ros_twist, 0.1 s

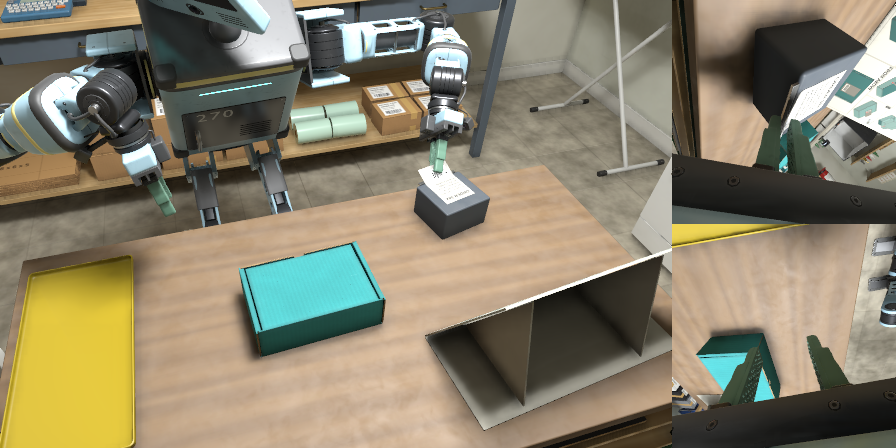R 517 -204 189, 17 21 -96, -98 -2 -18, 50. L 484 379 90, 68 -40 -61, 70 12 71, 9. Base. Camera 1305 -169 815, -68 26 -68, 35 94 1

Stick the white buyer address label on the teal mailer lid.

right_twist: {linear: {x: 0.000, y: 0.000, z: 0.000}, angular: {x: 0.00, y: 0.00, z: 0.00}}
right_gripper: {position: 0.050}
left_twist: {linear: {x: -0.020, y: -0.007, z: 0.028}, angular: {x: 0.00, y: 0.00, z: 0.00}}
left_gripper: {position: 0.000}
cmd_vel: {linear: {x: 0.000, y: 0.000}, angular: {z: 0.00}}
